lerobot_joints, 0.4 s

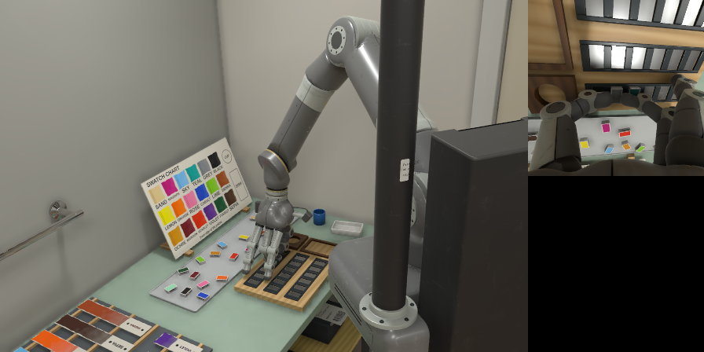R joints 0 49 20 106 -26 37 -115, 541 167 27, -8 9 -99, -69 72 12, 11, tips 0 -18 157, 30 98 175, 0 17 160, -30 109 169. Torso joints 772. Base. Camera -659 500 843, 88 -23 -41, -28 -96 -6
{"j1.pos": 0.4, "j2.pos": 49.1, "j3.pos": 19.9, "j4.pos": 105.7, "j5.pos": -26.1, "j6.pos": 36.6, "j7.pos": -115.1, "grip.pos": 7, "thumb_x.pos": 0.0, "thumb_y.pos": -17.7, "thumb_z.pos": 156.7, "index_x.pos": 30.3, "index_y.pos": 98.5, "index_z.pos": 174.5, "middle_x.pos": 0.0, "middle_y.pos": 17.0, "middle_z.pos": 159.6, "ring_x.pos": -30.3, "ring_y.pos": 109.1, "ring_z.pos": 169.1, "t1.pos": 771.8, "forward.pos": 0.0, "left.pos": 0.0, "turn_left.pos": 0.0}

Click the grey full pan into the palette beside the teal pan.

{"j1.pos": 0.2, "j2.pos": 48.7, "j3.pos": 19.8, "j4.pos": 106.0, "j5.pos": -26.2, "j6.pos": 36.7, "j7.pos": -114.9, "grip.pos": 11, "thumb_x.pos": 0.0, "thumb_y.pos": -21.0, "thumb_z.pos": 156.7, "index_x.pos": 30.3, "index_y.pos": 100.4, "index_z.pos": 173.9, "middle_x.pos": 0.0, "middle_y.pos": 19.7, "middle_z.pos": 159.6, "ring_x.pos": -30.3, "ring_y.pos": 108.3, "ring_z.pos": 170.0, "t1.pos": 771.3, "forward.pos": 0.0, "left.pos": 0.0, "turn_left.pos": 0.0}
